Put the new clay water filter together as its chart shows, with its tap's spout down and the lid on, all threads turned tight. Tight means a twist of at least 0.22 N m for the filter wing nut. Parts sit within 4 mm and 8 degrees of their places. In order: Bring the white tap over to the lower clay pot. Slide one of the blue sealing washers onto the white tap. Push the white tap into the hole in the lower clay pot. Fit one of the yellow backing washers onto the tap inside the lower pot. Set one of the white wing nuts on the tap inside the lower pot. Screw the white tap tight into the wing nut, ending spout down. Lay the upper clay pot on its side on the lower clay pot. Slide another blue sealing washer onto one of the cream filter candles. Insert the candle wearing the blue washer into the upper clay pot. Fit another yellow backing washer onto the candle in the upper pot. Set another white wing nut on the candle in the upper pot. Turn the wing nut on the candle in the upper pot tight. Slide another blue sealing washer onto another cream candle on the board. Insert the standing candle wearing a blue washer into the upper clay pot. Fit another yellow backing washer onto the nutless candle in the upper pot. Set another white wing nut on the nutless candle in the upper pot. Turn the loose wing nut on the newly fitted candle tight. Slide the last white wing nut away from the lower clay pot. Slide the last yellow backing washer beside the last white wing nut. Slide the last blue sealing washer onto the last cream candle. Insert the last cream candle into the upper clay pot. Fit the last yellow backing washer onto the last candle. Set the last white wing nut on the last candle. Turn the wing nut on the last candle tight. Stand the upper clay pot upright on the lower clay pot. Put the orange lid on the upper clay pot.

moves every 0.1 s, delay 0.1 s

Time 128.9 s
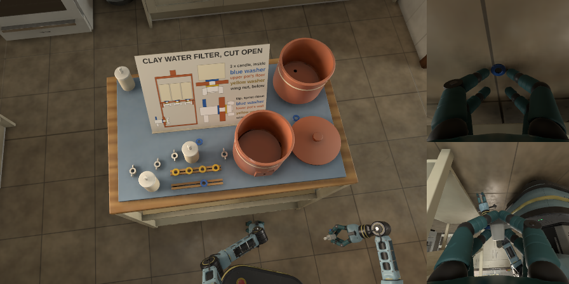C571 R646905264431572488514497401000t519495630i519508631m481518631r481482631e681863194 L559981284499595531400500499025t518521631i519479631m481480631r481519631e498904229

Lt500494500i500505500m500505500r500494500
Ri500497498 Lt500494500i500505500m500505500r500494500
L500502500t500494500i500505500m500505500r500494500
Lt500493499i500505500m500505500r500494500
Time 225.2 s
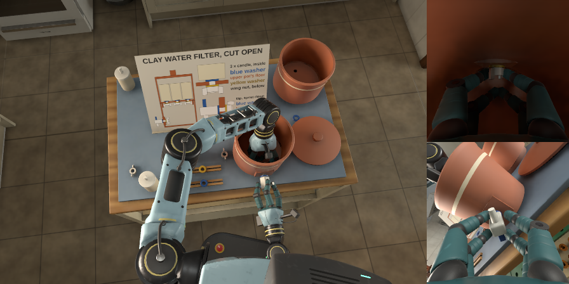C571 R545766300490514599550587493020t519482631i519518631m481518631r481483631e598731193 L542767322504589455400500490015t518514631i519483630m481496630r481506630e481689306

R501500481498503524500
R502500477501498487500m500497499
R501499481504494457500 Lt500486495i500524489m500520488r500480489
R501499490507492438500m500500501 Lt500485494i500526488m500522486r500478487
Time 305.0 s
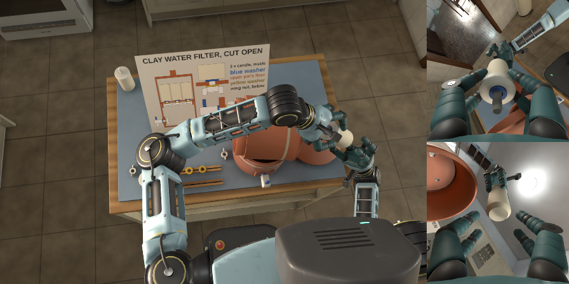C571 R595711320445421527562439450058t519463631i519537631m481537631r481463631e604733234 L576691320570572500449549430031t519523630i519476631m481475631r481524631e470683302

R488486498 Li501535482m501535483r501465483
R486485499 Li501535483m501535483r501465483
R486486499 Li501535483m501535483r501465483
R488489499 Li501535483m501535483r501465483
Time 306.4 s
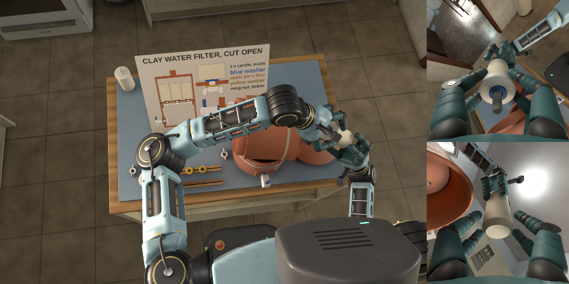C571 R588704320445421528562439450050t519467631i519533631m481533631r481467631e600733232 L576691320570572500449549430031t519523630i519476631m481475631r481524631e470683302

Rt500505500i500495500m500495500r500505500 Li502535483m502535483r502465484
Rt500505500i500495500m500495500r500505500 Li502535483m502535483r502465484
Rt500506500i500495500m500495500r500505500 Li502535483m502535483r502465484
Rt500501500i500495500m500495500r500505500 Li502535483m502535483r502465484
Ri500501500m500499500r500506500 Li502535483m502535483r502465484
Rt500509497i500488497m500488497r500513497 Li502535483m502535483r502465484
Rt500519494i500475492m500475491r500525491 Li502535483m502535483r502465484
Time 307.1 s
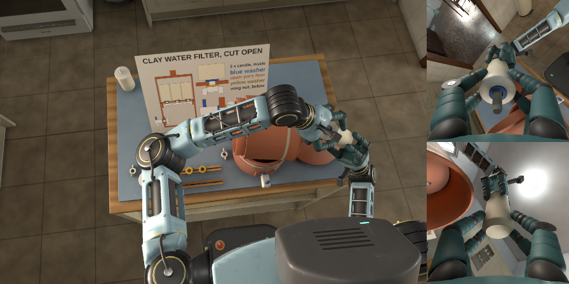C571 R588704320445421528562439450040t519472631i519528631m481527631r481474632e600733232 L576691320570572500449549430031t519523630i519476631m481475631r481524631e470683302

Rt500519494i500472491m500472490r500526490 Lt499479493i502535483m502535483r502465484
Ri500474491r500525490 Li502535483m502535483r502465484
Rm500474490 Li502535483m502535483r502465484
Li502535483m502535483r502465484
Li502535483m502535483r502465484
Li502535483m502535483r502465484
Li502535483m502535483r502465484
Li502535483m502535483r502465484
Lt499488497i501521493m501521493r501479493
Lt500499500i500502500m500502500r500498500
Lt500502500i500498500m500498500r500502500
Lt500504500i500496500m500496500r500504500
Lt500508500i500492500m500493500r500507500
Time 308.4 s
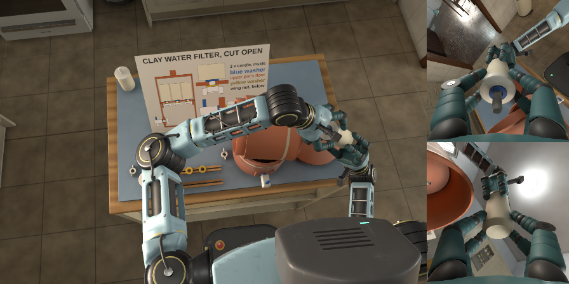C571 R588704320445421527562440450035t519475630i519526631m481525631r481476631e600733232 L576691320570572500449549429035t519525630i519474631m481473631r481526631e470683302

Lt500509501i500491500m500492500r500508500
Lt500505501i500494500m500495500r500505500
Li500498500m500498500
L497497498
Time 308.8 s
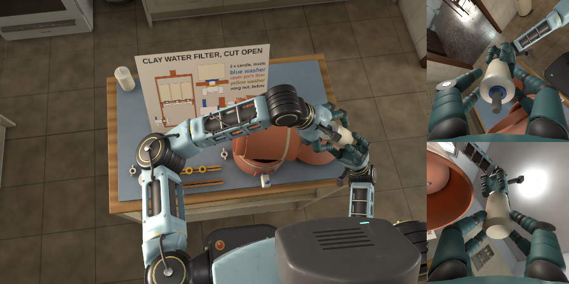C571 R588704320445421528562439450035t519475630i519526631m481525631r481476631e600733232 L576691320570572500449549430052t519534631i519466631m481466631r481534631e470683302

L492492498
L484484499
L476476499
L473473499
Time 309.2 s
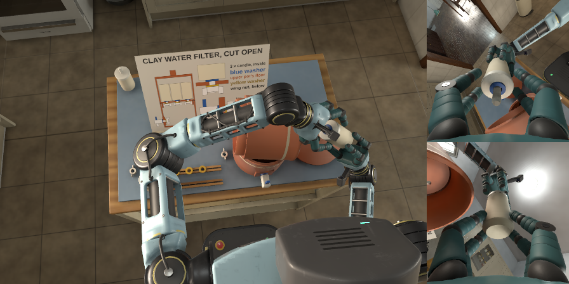C571 R588704320445421528562439450035t519475630i519526631m481525631r481476631e600733232 L573688320570572500449549430052t519534631i519466631m481466631r481534631e469682302

L475476499
L482482499
L490490498
hold
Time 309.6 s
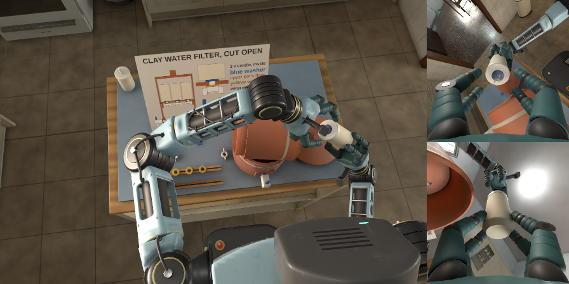C571 R588704320445421528562439450035t519475630i519526631m481525631r481476631e600733232 L566681320570572500449550430052t519534631i519466631m481466631r481534631e464679301

hold
L499499499
hold
L498499498t500495500i500505500m500505500r500495500
L492499495503503500500m500510500
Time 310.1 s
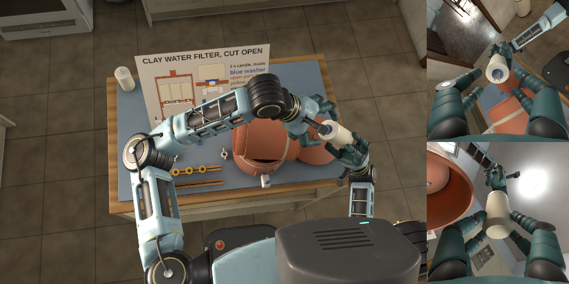C571 R588704320445421528562439450035t519475630i519526631m481525631r481476631e600733232 L565680320570572500449549430051t519533631i519466631m481466631r481534631e464679301

L483499490507506501500t500494500i500505500m500505500r500495500
Rt499516495i501474490m501474490r501525490 L466500482513513502500t500494500i500505500m500505500r500495500
R499499500 L450500475519520503500i500505500m500504500r500495500
R501501504499501495500 L437500468523526504500t500498499i500503499m500503499r500497499
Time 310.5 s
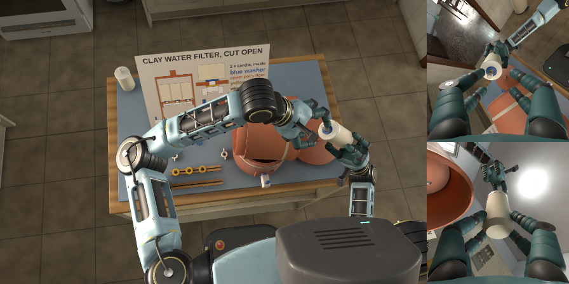C571 R588704320445421528562439450035t519475630i519526631m481525631r481476631e600733232 L559680317569572501443555438038t519526631i519472631m481473631r481528631e460680300

R504503510499501488500 L430500464525529504500t500492497i500511497m500511497r500489497
R509509522499502475500e538501518 L429503464526531505500t500499500i500502500m500501500r500498500
R514513533499502464500t500519494i501471488m501471488r501528488e554498528 L431508467526532506500t500501501
R517516541499502456500t500521493i501467486m501468486r501532486e563493536 L438522477526533506500
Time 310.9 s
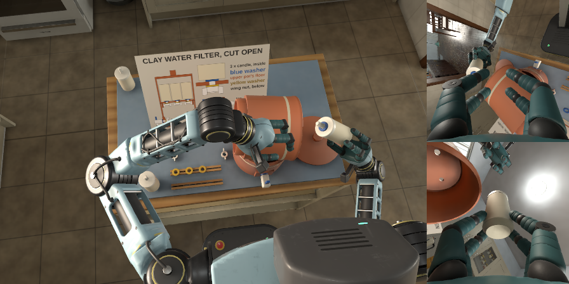C571 R589706324433431529551430450035t519475630i519526631m481525631r481476631e604733234 L537680307567574501428565476027t519522630i519478630m481479630r481522630e443683291

R517517545499501453500t499523491i501464483m501465483r501535483e563487540 L446537487525533506500
R506514539500501459500i501464483m501465483r501535483e550486535 L453552498525533506500e465517447
R493510530500501468500i501465483m501465483r501535483 L458563505525533506500
R475505518500500480500i501465483m501465483r501534483 L460569509525534505500
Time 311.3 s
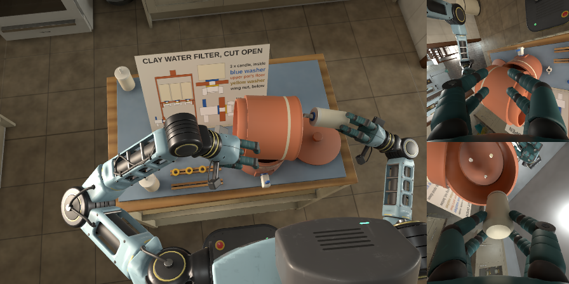C571 R593712338409470530512414450034t519476630i519525631m481525631r481476631e623731246 L520692303563578500424561521031t519524631i519476631m481476631r481524631e429688275

R462501509 L461572510524534505500
R455499503500500496500 L462572511524534505500
R454498501 L462572511524534505500
R461498500 L463572512524534505500
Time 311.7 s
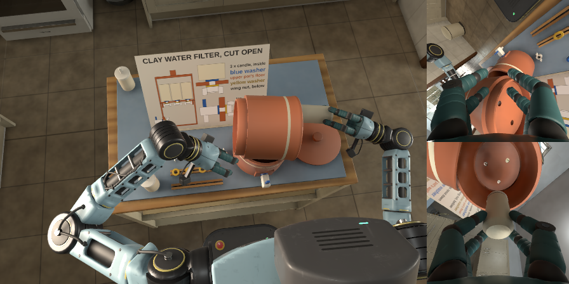C571 R581713342406482529501414450034t519476630i519525631m481525631r481476631e626730249 L508715307559580498438547562031t519524631i519476631m481476631r481524631e422692259

R471498499 L463573512524534505500
R483498498 L463573512523534505500
Rt499521493i501467485m501467485r501532485 L463572512523534505500
Rt499515496i501474490m501475490r501524490 L464570512522533505500
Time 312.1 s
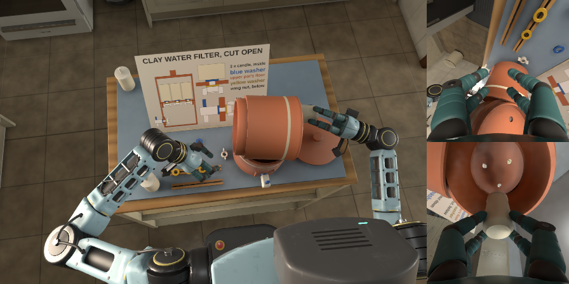C571 R572713342406482530501414450034t519476630i519525631m481525631r481476631e622731249 L496738311555583497466526591031t519524631i519476631m481476631r481524631e420694252

Ri501474490m501474490r501524490 L467566511521532504500
R500499499i501474490m501474490r501525490 L473554509517526504500
Ri501474490m501475490r501525490 L480539506513519503500
L489522503508511502500
